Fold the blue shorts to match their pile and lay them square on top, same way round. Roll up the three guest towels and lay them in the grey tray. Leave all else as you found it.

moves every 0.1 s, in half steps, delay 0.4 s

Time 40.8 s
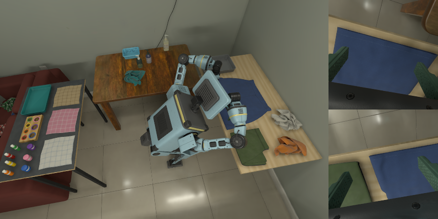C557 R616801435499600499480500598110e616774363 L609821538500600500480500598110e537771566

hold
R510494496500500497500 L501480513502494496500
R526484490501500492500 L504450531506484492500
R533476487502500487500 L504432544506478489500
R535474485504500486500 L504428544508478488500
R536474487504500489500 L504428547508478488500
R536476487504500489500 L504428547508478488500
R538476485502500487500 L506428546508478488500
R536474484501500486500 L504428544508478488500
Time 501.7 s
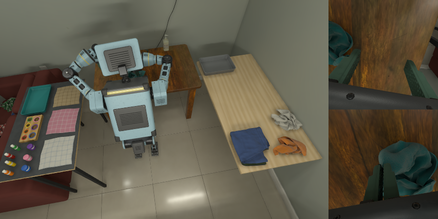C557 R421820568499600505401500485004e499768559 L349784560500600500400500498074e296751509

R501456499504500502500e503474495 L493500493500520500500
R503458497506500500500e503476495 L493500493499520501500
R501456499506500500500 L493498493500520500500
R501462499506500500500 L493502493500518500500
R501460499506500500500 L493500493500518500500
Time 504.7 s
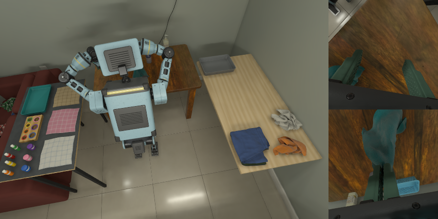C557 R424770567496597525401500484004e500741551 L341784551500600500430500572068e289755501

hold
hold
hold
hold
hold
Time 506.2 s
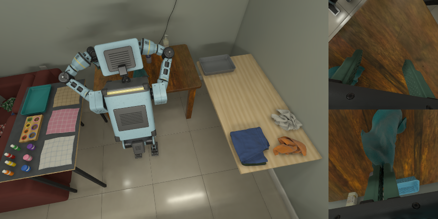C557 R424770567496597525401500484004e500741551 L341784551500600500430500572068e289755501

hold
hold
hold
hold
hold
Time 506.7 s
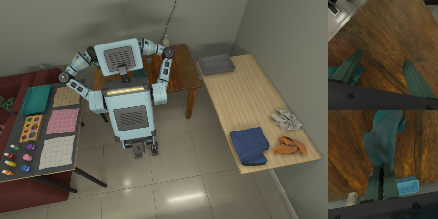C557 R424770567496597525401500484004e500741551 L341784551500600500430500572068e289755501

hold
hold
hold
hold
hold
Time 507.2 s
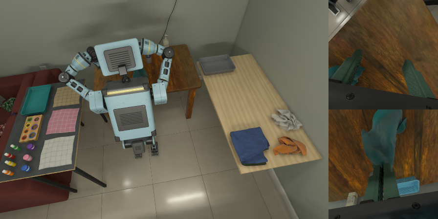C557 R424770567496597525401500484004e500741551 L341784551500600500430500572068e289755501

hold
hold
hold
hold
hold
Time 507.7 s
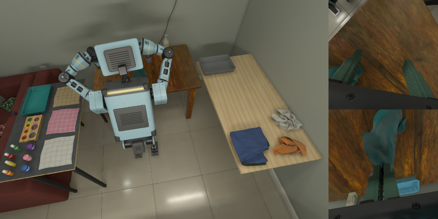C557 R424770567496597525401500484004e500741551 L341784551500600500430500572068e289755501

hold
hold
R500490500503500500500
R500478503506500500500
R500472503506500500500
R500470503506500500500
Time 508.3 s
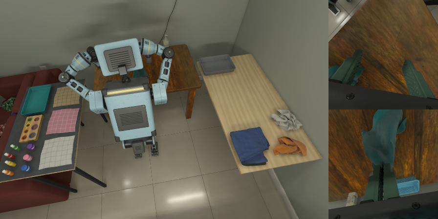C557 R424770567496597525401500484004e500741551 L341784551500600500430500572068e289755501

R500468503507500502500
R501466504508500501500
R501464504508500501500
R500460503508500501500
R500458503510502502500
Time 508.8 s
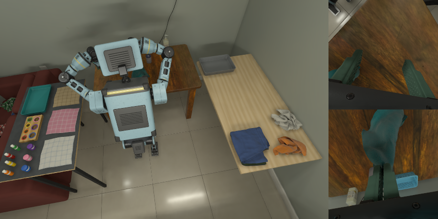C557 R424764567496596529401500484004e500738550 L341784551500600500430500572068e289755501

R501458504510502502500e500476484
R501458504508500501500e500476484
R501456504508500501500 L500500500
R501456504510500502500
R501456504510500502500
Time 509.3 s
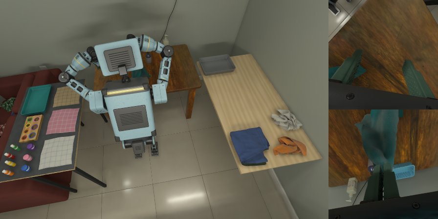C557 R424754568494593537401500485004e499733547 L341784551500600500430500572068e289755501

R500456503510500502500
R500456503510500502500
R501460504508500501500
R501476504506500500500
R499492501
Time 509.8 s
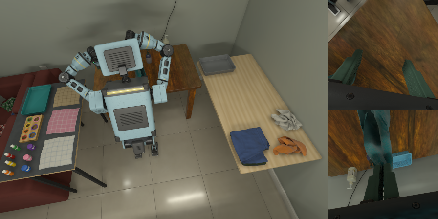C557 R425741570493589545401500485004e497727543 L341785551500600500430500572068e289755501

hold
R500500500
hold
hold
hold
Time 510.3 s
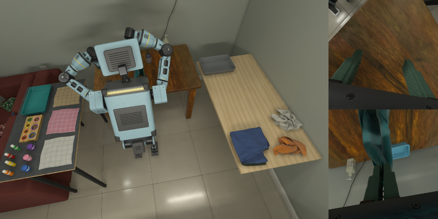C557 R425734571492586550401500484004e496724542 L341785551500600500430500572068e289755501

hold
hold
hold
hold
hold
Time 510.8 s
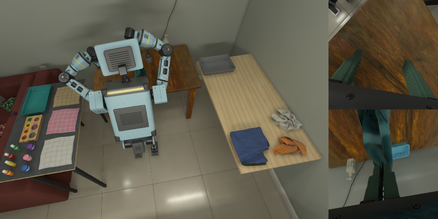C557 R425734571492586550401500484004e497724542 L341785551500600500430500572068e289755501

hold
hold
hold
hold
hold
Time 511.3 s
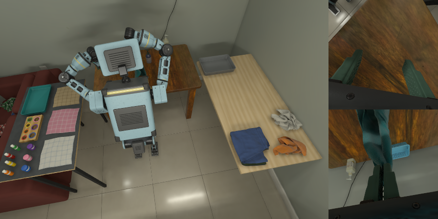C557 R425734571492586550401500484004e497724542 L341785551500600500430500572068e289755501

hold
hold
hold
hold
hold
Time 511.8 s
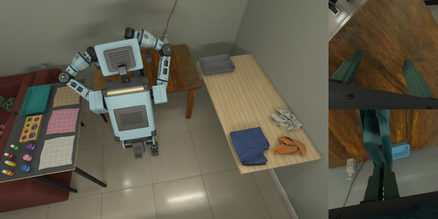C557 R425734571492586550401500484004e497724542 L341785551500600500430500572068e289755501

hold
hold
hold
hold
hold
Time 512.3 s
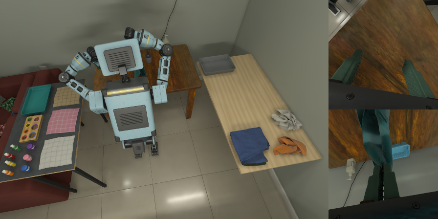C557 R425734571492586550401500484004e497724542 L341785551500600500430500572068e289755501

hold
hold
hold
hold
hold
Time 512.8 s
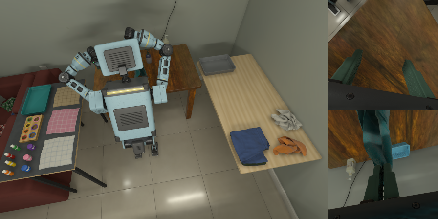C557 R425734571492586550401500484004e497724542 L341785551500600500430500572068e289755501

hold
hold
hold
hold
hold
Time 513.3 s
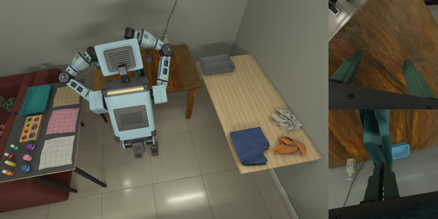C557 R425734571492586550401500484004e497724542 L341785551500600500430500572068e289755501

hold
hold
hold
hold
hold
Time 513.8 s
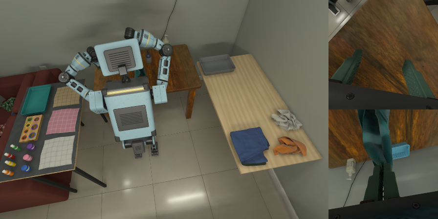C557 R425734571492586550401500484004e497724542 L341785551500600500430500572068e289755501

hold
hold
R501494499 L500496500
R500482497e491498511 L500482500e502506509
R500464497e482494519 L501464499e505506517
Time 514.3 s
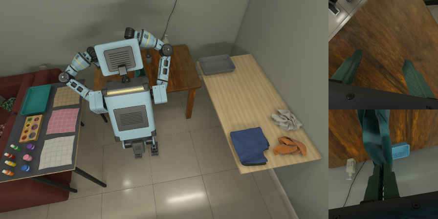C557 R425734571492586550401500484004e497724542 L341785551500600500430500572068e289755501

R500452497e484478512 L500454500501500501500e509496516
R500444497503502500500e489462499 L500446500e509482510
R502442496e493454493 L499442499501500499500e508466503
R500450497e498456491 L500450497e504458496
R500456500e499460493 L500458500e505456493
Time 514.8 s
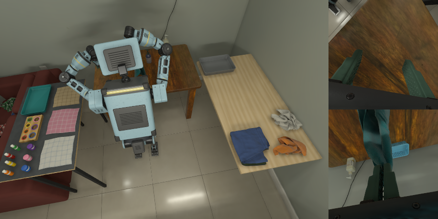C557 R425729570492586550401500484004e494723543 L341780551500600500430500572068e289756503

R501458501e499460493 L500458500e507456493
R501460501e499462493 L500460500e507458493
R500468503e499466493 L501468501e508460491
R498488507497500500500e503478497 L500488503499500501500e505470490
R498504510 L500504503497500500500
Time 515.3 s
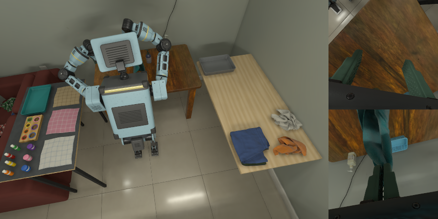C557 R425715569492586551401500485004e492712542 L341765551500600502430499572068e291747503

hold
hold
L499492499
hold
hold
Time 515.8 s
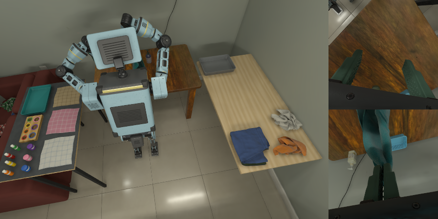C557 R425708570492586550401500485004e493705541 L341759551500600500430500572068e293738501

hold
hold
B500499497
B501498492
B502497485
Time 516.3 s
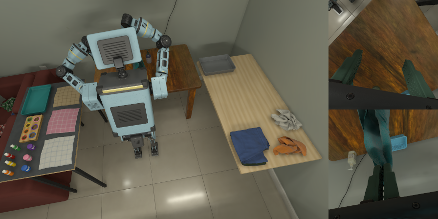C557 R425709571492586550401500485004e493705541 L341760551500600500430500572068e293739501

B502496478
B502494472
B503492466
R503498497500500500500 B504491459
R503500500 B504490454
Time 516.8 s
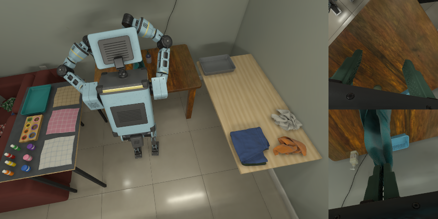C557 R428709571494586550401500487004e496705540 L344760554500600500432500573068e295738505

B505488448
B505487443
B505486438
B505486434
B506485430
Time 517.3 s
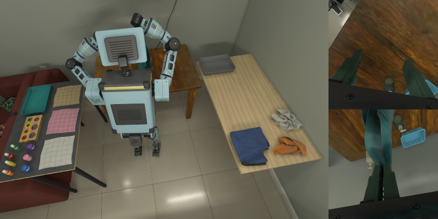C557 R449709571501586550400500501004e512705531 L364760566500600500443500582068e308738525

B507484426
B507483424
B506482421
B506482420
B507481418
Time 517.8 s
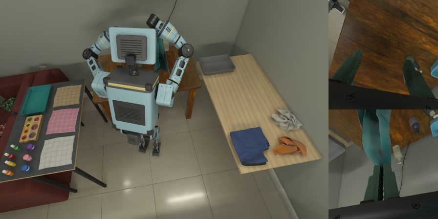C557 R485709565513586549403500525004e536705510 L401760581500600500465500594068e337738554

B507481417
B507482416
B507482417
B507482419
B506482420
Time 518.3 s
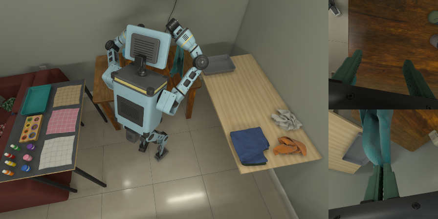C557 R530709542528586542417500556004e562705470 L456759585500600500498500600068e392738583

B506482422
B506483424
B506484428
B506485431
B506485434
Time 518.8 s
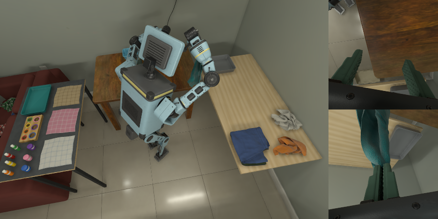C557 R561709512539586532436500577004e570705438 L502760574500600500526500597068e434738590

B505486439
B505488443
B505489449
B504490454
B503491460
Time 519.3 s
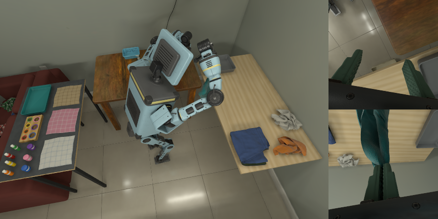C557 R581709476546586520460500592003e570705402 L541760552500600500552500586068e480738585

B503493466
B503494473
B502495480
B501497486
B501499492
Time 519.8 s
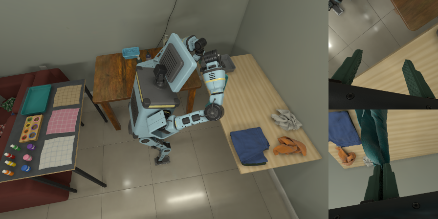C557 R589709448549586511478500598003e564705378 L564760530500600500567500574068e511738575

B503500498
B509502501
B518505501
B528508500
B537511499
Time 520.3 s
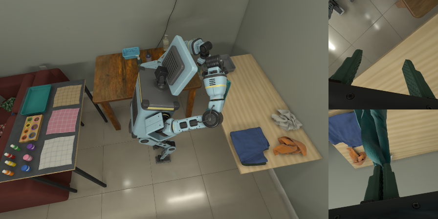C557 R590709437550586508485500599003e560705369 L572759521500600500572500569068e522738570

B544513499
B551515500
B556516500
B560517500
B563518500
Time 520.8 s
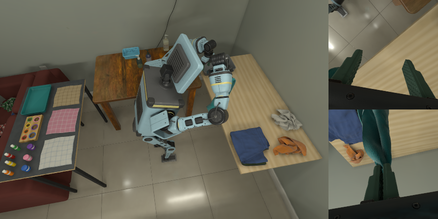C557 R601709442550586508485500599003e571705375 L582759526500600500572500569068e533738575

B565519500
B565519500
B562518500
B559517500
B555515500
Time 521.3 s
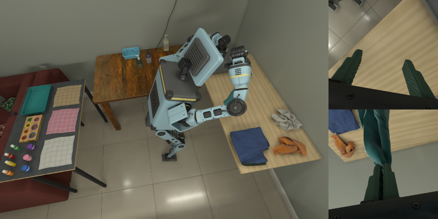C557 R631709456550586508485500599003e601705388 L612759540500600500572500569068e562738588

B550514500
B543512500
B535510500
B526508500
B516505500
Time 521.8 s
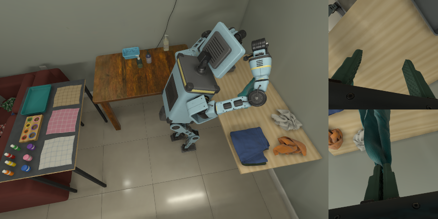C557 R663709471550586507485500599003e633705403 L645760555500600500572500569068e594738603

B507502500
hold
hold
hold
hold
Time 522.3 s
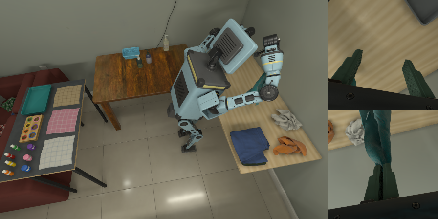C557 R681709479549587507485500599003e650705410 L662760563500600499572500569068e611738611

hold
hold
hold
hold
hold
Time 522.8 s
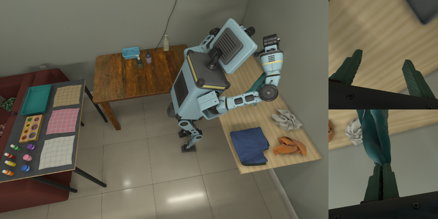C557 R680709478550586508485500599003e650705410 L661759562500600500572500569068e611738611

hold
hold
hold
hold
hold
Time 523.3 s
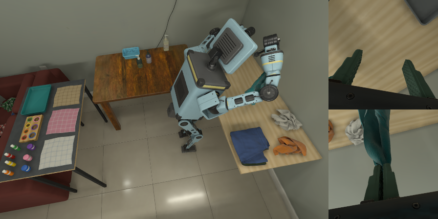C557 R680709478550586507485500599003e650705410 L661759562500600500572500569068e611738611

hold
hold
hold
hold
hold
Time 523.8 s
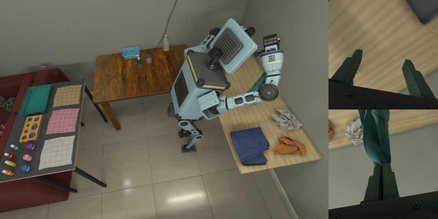C557 R680709478550586507485500599003e650705410 L661759562500600500572500569068e611738611

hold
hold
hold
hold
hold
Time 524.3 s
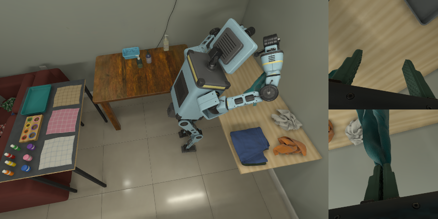C557 R680709478550586507485500599003e650705410 L661759562500600500572500569068e611738611

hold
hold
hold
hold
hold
